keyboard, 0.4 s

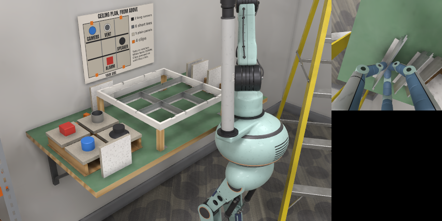R 429 857 1843, -1 100 0, -69 0 72, 0, tips 0 -8 145, 5 5 144, -5 5 143. Base. Camera 891, 0 47 88, 100 0 0

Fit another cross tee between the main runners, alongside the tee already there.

> a43 r63 s12 q11 z36
